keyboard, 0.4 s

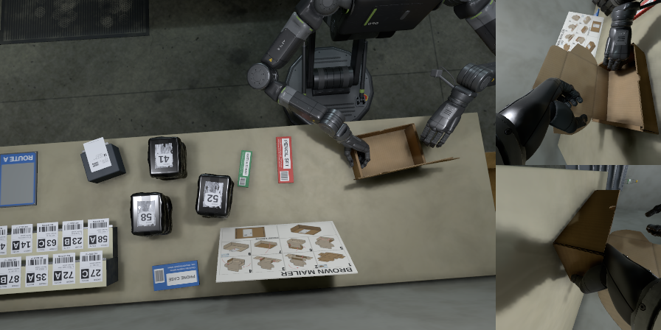R 397 1313 210, 7 65 -76, 98 8 16, 3, tips 16 38 123, 16 56 124, 3 57 123, -12 56 121, -27 56 109. L 606 1157 279, 10 91 -40, 71 22 67, 27, tips 15 -27 124, 21 -68 125, 4 -69 125, -12 -70 122, -28 -72 110. Base. Camera 1339, 0 99 15, 100 0 0

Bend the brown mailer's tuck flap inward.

R> x3 L> a18 r34 w1 i1 q14 j10 z3
